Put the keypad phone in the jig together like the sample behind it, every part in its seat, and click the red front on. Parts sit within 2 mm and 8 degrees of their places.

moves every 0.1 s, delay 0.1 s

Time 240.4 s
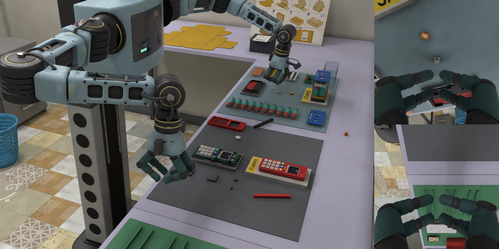C529 R488645438495599489592500461007t519488610i519512609m481512609r481488609e414583444 L594671640491599508433500426008t519512609i519488609m481488609r481512609e534586663

L502521498
L500512500
hold
hold
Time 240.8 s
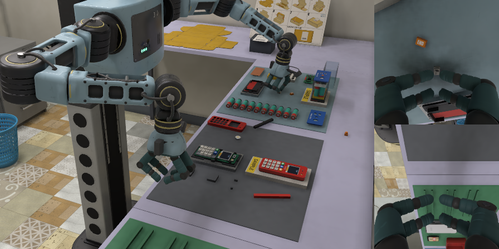C529 R488646438495599489592500461007t519488610i519512609m481512609r481488609e414583444 L595677640491599508433500426008t519512609i519488609m481488609r481512609e536588660

hold
hold
Lt500495500i500505500m500505500r500495500
L499499500
Li500505500r500495500
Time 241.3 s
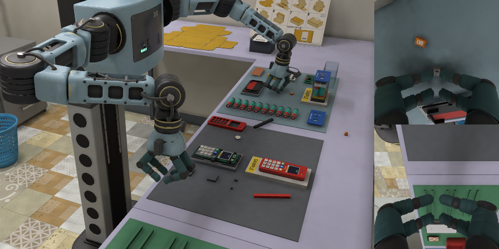C529 R488645438495599489592500461007t519488610i519512609m481512609r481488609e414583444 L595677640491599508433500426004t519510609i519489609m481490609r481510609e535588660

Lt500496500i500505500m500505500r500495500
Lt500499499i500501499m500501499r500499499
Li500502498m500501499
Lm500501498r500499498
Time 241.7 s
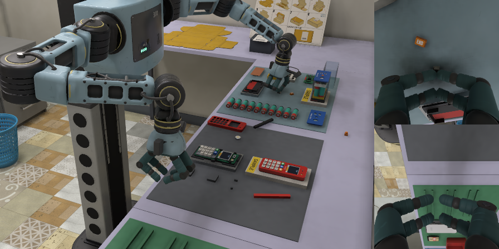C529 R488645438495599489592500461007t519488610i519512609m481512609r481488609e414583444 L594677640491599508433500426000t519507609i519492610m481493609r481507609e535588660

Lt500498499i500503498m500503498r500497498
hold
hold
L499499500
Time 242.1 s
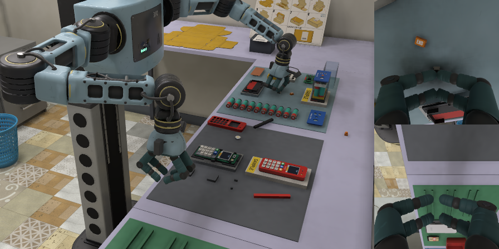C529 R488645438495599489592500461007t519488610i519512609m481512609r481488609e414583444 L594677640491599508433500426000t519507609i519492609m481494608r481506608e535588660

L499498500
L499497500
L499495500
L499488500
L499478500
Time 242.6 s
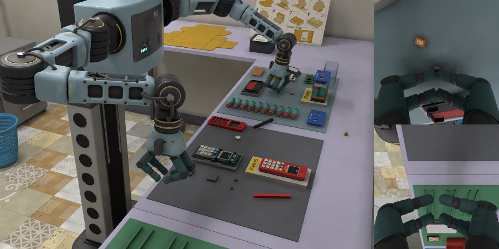C529 R488645438495599489592500461007t519488610i519512609m481512609r481488609e414583444 L594675639491599508433500426000t519507609i519492609m481494608r481506608e535587661

L497463497500496500500
L492452491500491500500
L480454475500484501500
L468464458500479501500
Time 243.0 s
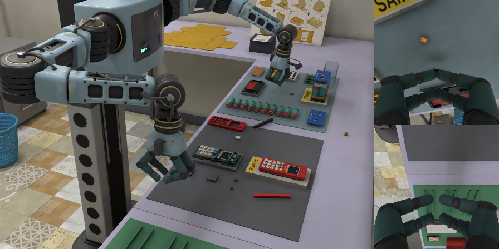C529 R488645438495599489592500461007t519488610i519512609m481512609r481488609e414583444 L593664638491599507437500422000t519507609i519492609m481494608r481506608e532584665

Re501501500 L459479443500476501500e498492502
L454490436500475501500
L452497433500475501500
L451500432500475501500
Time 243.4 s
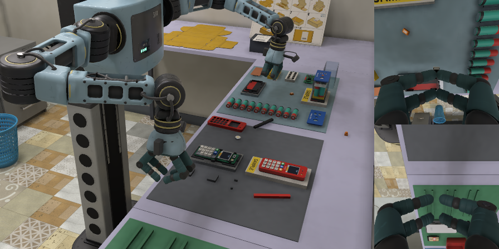C529 R488645438495599489592500461007t519488610i519512609m481512609r481488609e414583444 L578656616490599505463501407000t519507609i519492609m481494608r481506608e531581666

L452500432499475501500
L452500432499475501500e518496478
L452500432499475501500e522494471
L452500432499475501500
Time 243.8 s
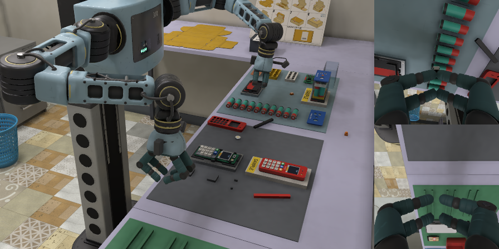C529 R488646438495599489592500461007t519488610i519512609m481512609r481488609e414583444 L563657594489599502491501400000t519507609i519492609m481494608r481506608e537581659

L453500432499474501500
L453500431499474501500
L453500432499475501500
L453500432498475501500
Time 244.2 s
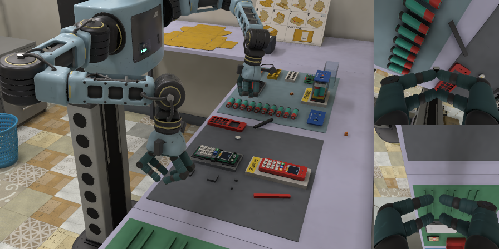C529 R488646438495599489592500461007t519488610i519512609m481512609r481488609e414583444 L548656570489599499521501402000t519507609i519492609m481494608r481506608e545580644

L453501432498475500500e518499440
Re500501500 L454501432498475500500
L454500432499475500500e509501431
Re500504500 L454500432499475501500e502504429
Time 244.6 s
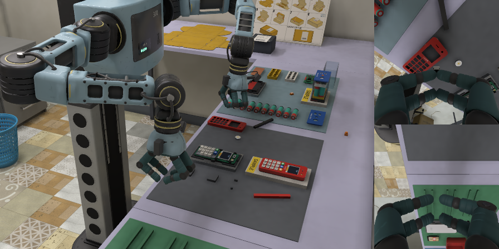C529 R488646438495599489592500461007t519488610i519512609m481512609r481488609e414583444 L535657550490599495544500410000t519507609i519492609m481494608r481506608e550580623

L454499432499474501500
L454501433499474501500
L455500433498475500500
L457503435498475500500
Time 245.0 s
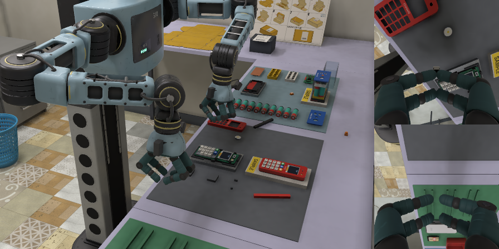C529 R488646437495599489592500461007t519488610i519512609m481512609r481488609e414583444 L519657525492599493571501430000t519507609i519492609m481494608r481506608e548582598

L462514443498475500500
L469526453499475501500
L480533470499478500500
L490532485498482500500
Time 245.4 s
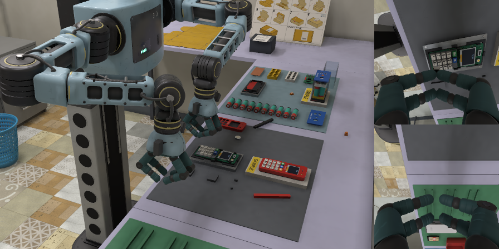C529 R487646437495599489592500461007t519488610i519512609m481512609r481488609e414583444 L509662509494599491586500449000t519507609i519492609m481494608r481506608e540587581

L497522496498489500500
L499511500
hold
hold
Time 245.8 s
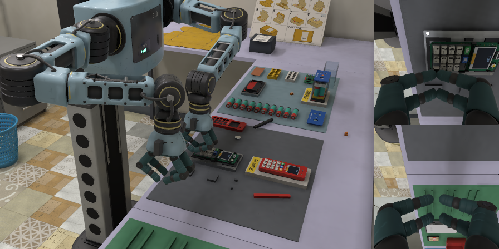C529 R488646438495599489592500461007t519488610i519512609m481512609r481488609e414583444 L508669506495599489592500461000t519507609i519492609m481494608r481506608e539590579

L499500501
hold
hold
hold
L500500502
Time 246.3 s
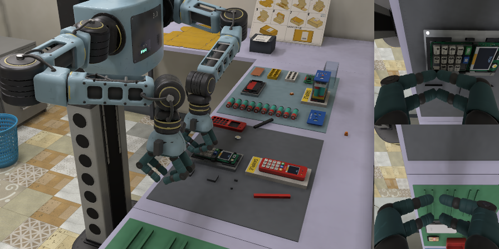C529 R488646437495599489592500461007t519488610i519512609m481512609r481488609e414583444 L508669506495599489592500461000t519507609i519492609m481494608r481506608e539590579

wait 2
L500502502
L501505502
L501506502
L500506502
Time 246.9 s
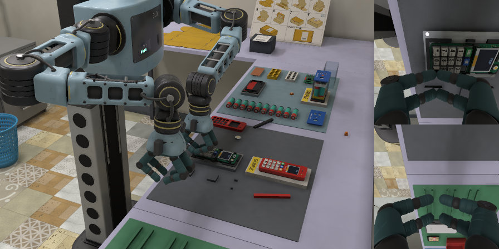C529 R488646437495599489592500461007t519488610i519512609m481512609r481488609e414583444 L508671506495599489592500461000t519507609i519492609m481494608r481506608e539591580

L499505501
L499504501
hold
hold
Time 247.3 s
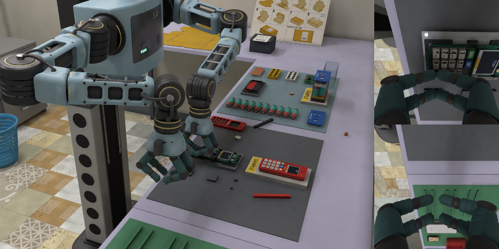C529 R487646437495599489592500461007t519488610i519512609m481512609r481488609e414583444 L508672506495599489592500461000t519507609i519492609m481494608r481506608e538592579

L499499501
L499498501
hold
hold
L499500501
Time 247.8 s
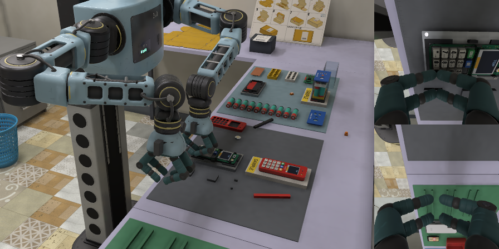C529 R488646437495599489592500461007t519488610i519512609m481512609r481488609e414583444 L508672506495599489592500461000t519507609i519492609m481494608r481506608e538591579

L499502501
hold
hold
hold
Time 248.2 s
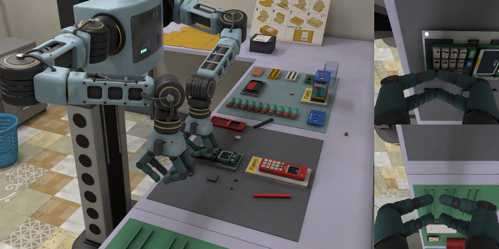C529 R487646437495599489592500461007t519488610i519512609m481512609r481488609e414583444 L508672506495599489592500461000t519507609i519492609m481494608r481506608e538592579

hold
L500499501i500501499m500501499r500499499
Lt500500501i500500501m500500501r500499500
L500498501t500502500i500498500m500498500r500502500
L500496501t500505500i500496500m500496500r500505500
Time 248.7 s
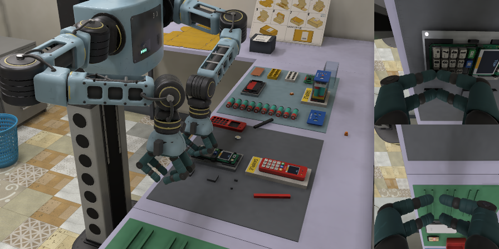C529 R488646437495599489592500461007t519488610i519512609m481512609r481488609e414583444 L508672506495599489592500461000t519507609i519491610m481493609r481507609e538592579

L499488501
L500478502500501500500m500497500
L501462505500505500500m500498500
L505452511500511500500
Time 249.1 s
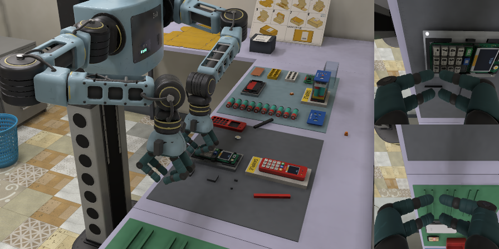C529 R488646437495599489592500461007t519488610i519512609m481512609r481488609e414583444 L508666507495599489591500459008t519512609i519488610m481489609r481511609e539588580

L517454527500519500500m500499500
L530466545500525500500
L541481559501528500500e525486561
L546491566501529500500e521490567
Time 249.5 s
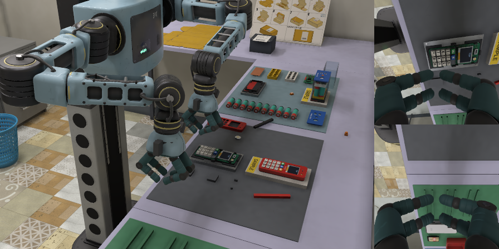C529 R487646437495599489592500461007t519488610i519512609m481512609r481488609e414583444 L514654516493599489581499441008t519512609i519488610m481488609r481511609e547581594

L548498568501529500500e515493569
L548500568501530500500
L548500569501530500500
L549500569501530500500
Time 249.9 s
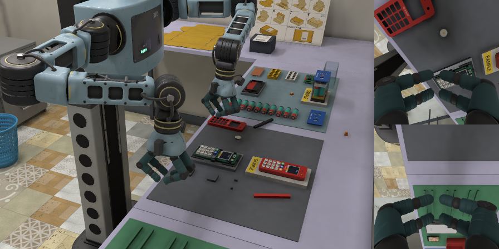C529 R488646437495599489592500461007t519488610i519512609m481512609r481488609e414584444 L530652538490599492557499418008t519512609i519488610m481488609r481511609e551580618

L549500570501530500500
L550501570501530500500
L550501570501530499500
L551501571501530499500e482499549
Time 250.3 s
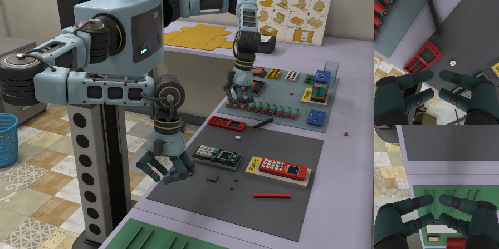C529 R488646438495599489592500461007t519488610i519512609m481512609r481488609e414584444 L549652563488599496521499402008t519512609i519488610m481488609r481511609e547580640

L551500571501530499500
L552500571501530500500
L552500570501530500500
L552501570501530499500
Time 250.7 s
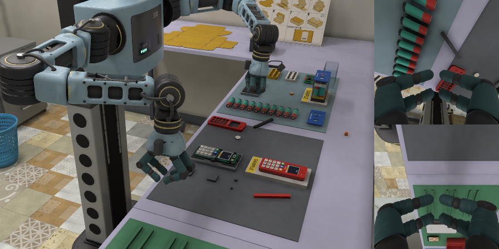C529 R488646438495599489592500461007t519488610i519512609m481512609r481488609e414583444 L564652584488599500491499400008t519512609i519488610m481488609r481511609e540580654

L552501570501530499500
L553501571502530499500
L554500571501530499500e495498506
L554500570501530499500e499500502
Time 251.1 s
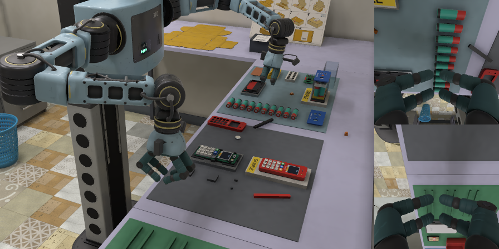C529 R488645438495599489592500461007t519488610i519512609m481512609r481488609e414583444 L582652607489599504457499410008t519512609i519488610m481488609r481511609e537581659

L554501570501530499500e503500496
L552506567501530499500
L544521557501530499500
L534536543501529499500
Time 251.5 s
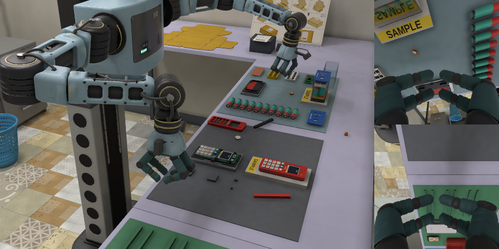C529 R488645438495599489592500461007t519488610i519512609m481512609r481488609e414583444 L600653629491599507429498429008t519512609i519488610m481488609r481511609e538582657

L521542527502526498500
L511538514502521498500
L504525506501513498500
hold
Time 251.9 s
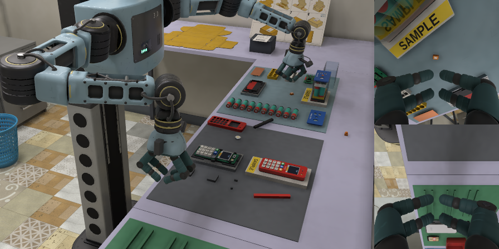C529 R488645438495599489592500461007t519488610i519512609m481512609r481488609e414583444 L608666638494599510412499452008t519512609i519488610m481488609r481511609e541587652

hold
hold
L499500501
hold
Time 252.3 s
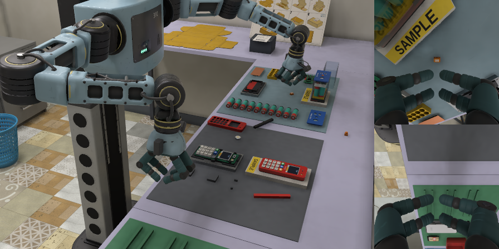C529 R488645438495599489592500461007t519488610i519512609m481512609r481488609e414583444 L608668638495599511411500455008t519512609i519488610m481488609r481511609e541588652

hold
hold
L498499499
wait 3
L500512498
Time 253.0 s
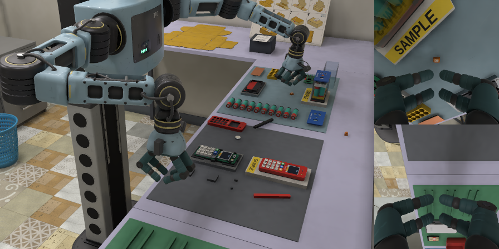C529 R488645438495599489592500461007t519488610i519512609m481512609r481488609e414583444 L608668638495599511411500455008t519512609i519488610m481488609r481511609e541588653

L501523496
L501526496
L501521498
L500511500500500500500
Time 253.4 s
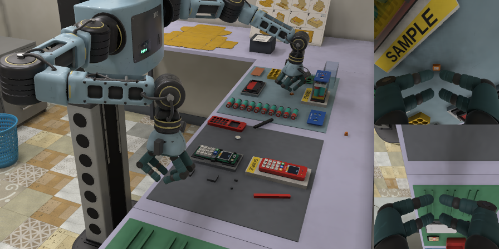C529 R488646438495599489592500461007t519488610i519512609m481512609r481488609e414583444 L608676637495599511411500455008t519512609i519488610m481488609r481511609e543591649

hold
hold
hold
Lt500495500i500506499m500505500r500495500
L499500500
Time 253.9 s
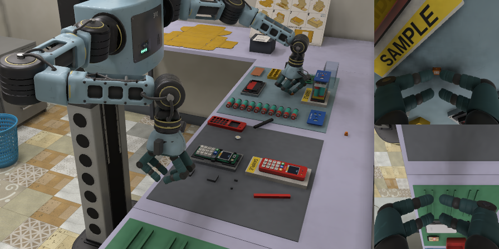C529 R488645438495599489592500461007t519488610i519512609m481512609r481488609e414583444 L608677637495599511411500455008t519512609i519488610m481488609r481511609e543592648

Lt500495500
Lt500500499i500499500m500505500r500496500
Lt500498498i500503498m500501499r500499499
hold
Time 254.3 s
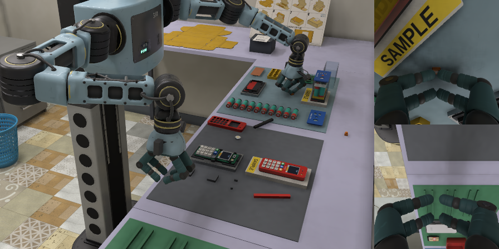C529 R488646438495599489592500461007t519488610i519512609m481512609r481488609e414583444 L608677637495599510411500455003t519509609i519490610m481493609r481507609e543592648

Li500504498m500501498r500499498
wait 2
L499499501
hold
L499497501
L499495500
L499487500
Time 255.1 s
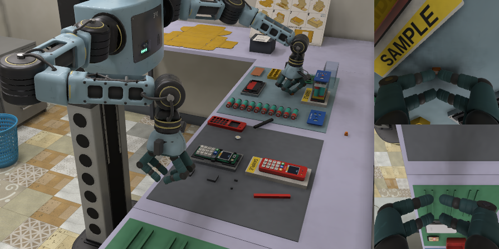C529 R488645438495599489592500461007t519488610i519512609m481512609r481488609e414583444 L608677637495599511411500455003t519509609i519490609m481493608r481507608e543592649

L499477500
L498462500500499500500
L497449498500497500500
L491440490500494500500
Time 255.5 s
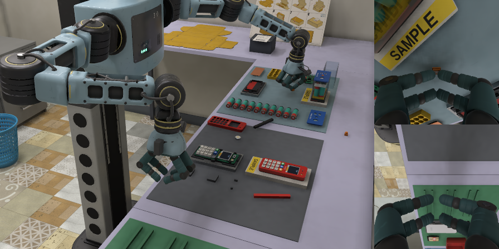C529 R488645438495599489592500461007t519488610i519512609m481512609r481488609e414583444 L608668637495599511411500454003t519509609i519490610m481493608r481507608e541587652

Re501500501 L482440478500493501500e492475514
L470455461500492501500
L460474447500491501500
L454490438500491501500
